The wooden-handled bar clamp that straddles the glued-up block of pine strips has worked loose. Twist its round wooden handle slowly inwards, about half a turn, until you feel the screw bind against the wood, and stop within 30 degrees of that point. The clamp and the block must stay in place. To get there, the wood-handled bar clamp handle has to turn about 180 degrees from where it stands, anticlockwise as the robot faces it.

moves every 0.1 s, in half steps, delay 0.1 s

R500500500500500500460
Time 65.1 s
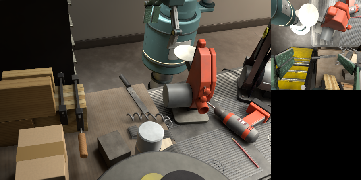C543 R535633465493600500536502407164e576476596

R496500491498504501460
R488500479495510502460
R479500461491518504500
R470500448485526506500
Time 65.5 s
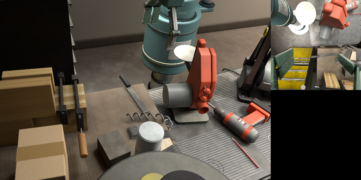C543 R533633462492600498530500405162e575476595

R460500430482534508460
R453498418479542507460
R448496407478546505460
R448494407477546503460
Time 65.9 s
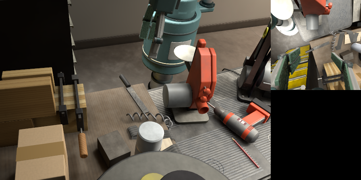C543 R524633446486598488502489401124e573476585

R446492408477546502460
R445492406477546502460
R447492405478546499460
R447492405479546496460
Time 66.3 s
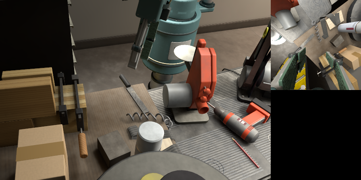C543 R513631425481596480468474409084e568476571

R448492407481544495460
R448492407482544493469
R446494408482546493500
R446498408483546492500
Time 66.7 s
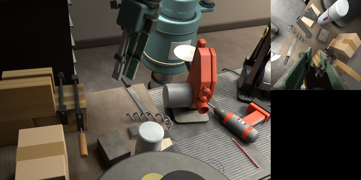C543 R501630405478594475437467430035e563479555

R448502407485544491500
R446508408486544489500
R452514416487542490500
R459518431488536492500
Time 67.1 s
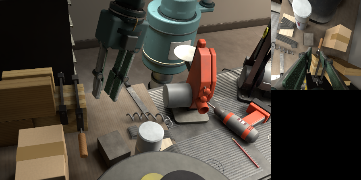C543 R489631384478594475415469459035e555484537

R471518449490526493500
R478518464492518497500
R487512480495512498500
hold
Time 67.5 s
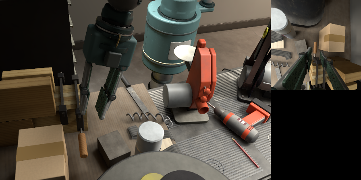C543 R483635374477594474407471477035e550489525

R500500500
hold
hold
R498510496499500498500
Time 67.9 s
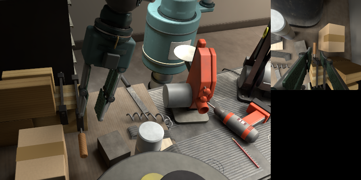C543 R483635374477594474407471478035e550490524

R492528492499500494500
R485550487501500488500
R480568485502500484500
R479580481503500481500
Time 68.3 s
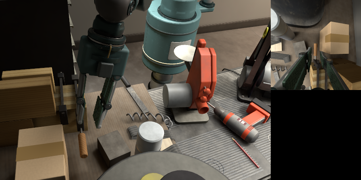C543 R481644372483595474405477478035e547492520

R481580482502500479500
R486572482503500481500
R486560484502500484500
R494546487501500488500
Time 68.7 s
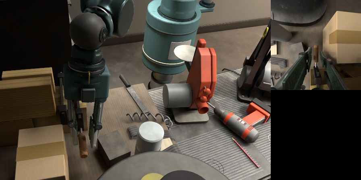C543 R477661368496597475403491478035e537501507

R494534492500500491500
R498520496
R499508498501500497500
R502500499
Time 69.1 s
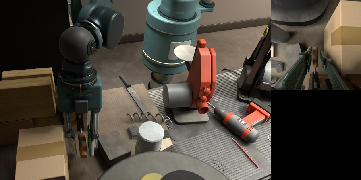C543 R476667366502597475402496478035e532506502

hold
R500500500500500500465
hold
hold
hold
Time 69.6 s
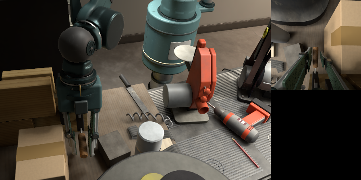C543 R476667366502597476402497478035e532507501

hold
hold
hold
R500502500
R502506499
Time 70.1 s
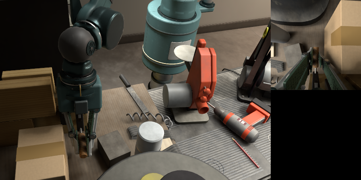C543 R476667366502597476402497478020e532507501

R502508499498500510500
R502508499493500523500
R504506498490500533500
R504506498492502536500
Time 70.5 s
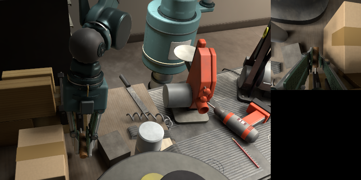C543 R476668366491596473404485478020e535505502

R504506498491502534500
R504506498492502532500
R502506499494502531500
R502506499494502531500
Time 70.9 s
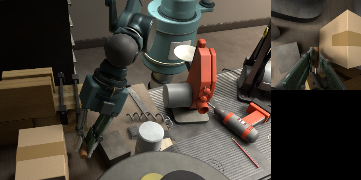C543 R477668366465588467412457479020e543502503

R504506498492504532500
R502506499492504532500
R504506498494504531500
R502508499494504531500
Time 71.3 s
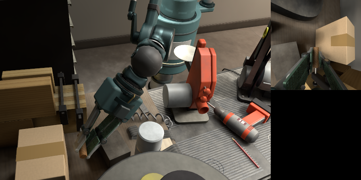C543 R477668366443573462427434483020e548503500

R502506499494504527500
R502506499495504519500
R501506497498504510500
R501506497499504503500
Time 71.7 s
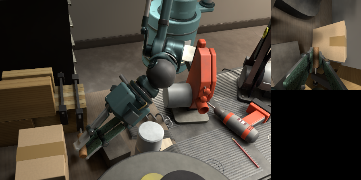C543 R477668366430558459442420486020e552508492

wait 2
R501500497500504500515
R501496497
hold
R500498500500502500500
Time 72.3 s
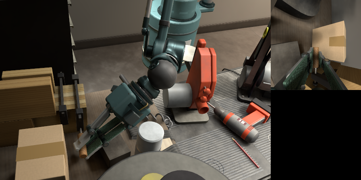C543 R477668366430558459441420486022e552508493

R500500500
hold
R499500498501500493500
R498500501503500483500
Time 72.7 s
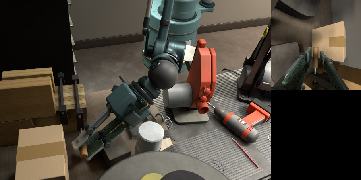C543 R478668366430558460441420487035e552508492

R498500501506500473500
R498498501506500469500
R498498501507500466500
R498498501508500464500
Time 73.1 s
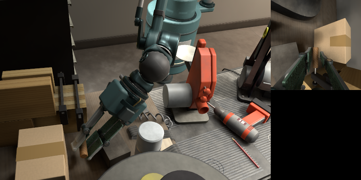C543 R477668366441571463428432484035e550504498

R497498499506498464500
R497498499506498464500
R497500499506500464500
R497500499506500464500
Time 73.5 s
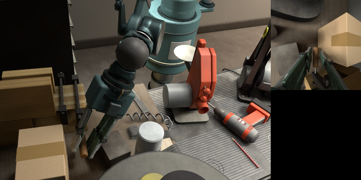C543 R477667366462587467413455481035e544502503

R497500499506498464500
R497500499506498464500
R497502499506500464500
R497502499508500468500
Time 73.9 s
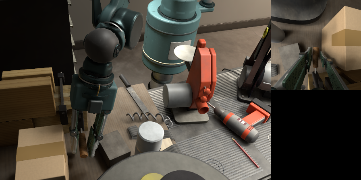C543 R477667366487595472404481479035e537504503

R498500501505500481500
hold
hold
hold
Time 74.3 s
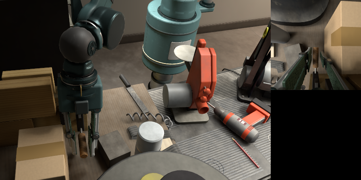C543 R476667366502597476402496479035e532506501

R500500500500500500465
hold
hold
hold
hold
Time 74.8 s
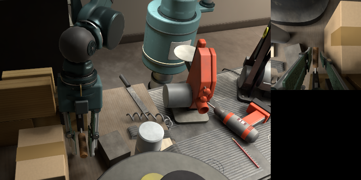C543 R476667366502597476402496479035e532506501

hold
hold
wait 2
R500504500
R500510500499500503500
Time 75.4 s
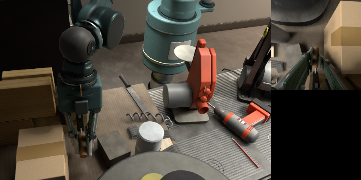C543 R476667366502597476402496479020e532506501

R502510499496500515500
R502508499492500527500
R504508498493500534500
R502508499493500534500
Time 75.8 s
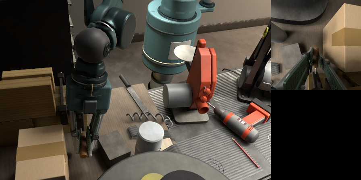C543 R476667366487595472404481479020e536504502

R502508499492500532500
R502508499494502531500
R502508499494502531500
R502508499494502531500
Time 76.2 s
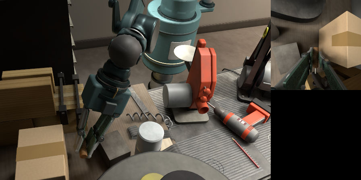C543 R477668366462586466413454480020e544502503

R500508500494502531500
R500508500494502531500
R500508500494502531500
R500508500493502529500
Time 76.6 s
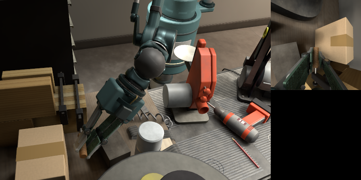C543 R477668366441571462429432484020e549504499

R499508498495502524500
R499508498498502514500
R499508498499502507500
hold
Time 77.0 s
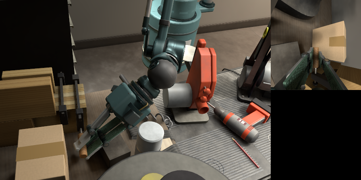C543 R478668366430558459441420486020e552508493

hold
R499502498499502498514
R499498498
hold
R499498498
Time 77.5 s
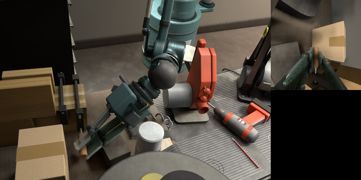C543 R478668366430558459441420487020e552508493

hold
R500500500502500499500
R500500500503500492500
R498500501504500485500
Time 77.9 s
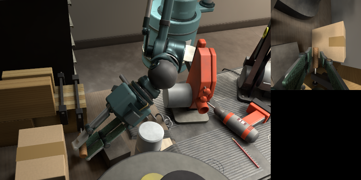C543 R478668366430559459441420487034e552508493

R498498501505500476500
R498498501506500469500
R498498501507500466500
R497500499508500464500
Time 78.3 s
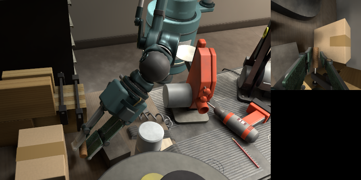C543 R477667366441571462428432484034e550504498

R499498498506498464500
R497498499506498464500
R498500501506500464500
R497500499506500464500
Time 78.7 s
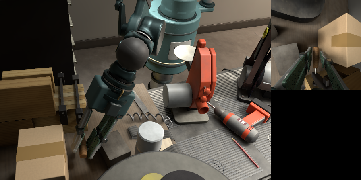C543 R477667366462587467413455481034e545502503

R497500499506498464500
R497500499506498464500
R496502500506500464500
R498500501508500468500
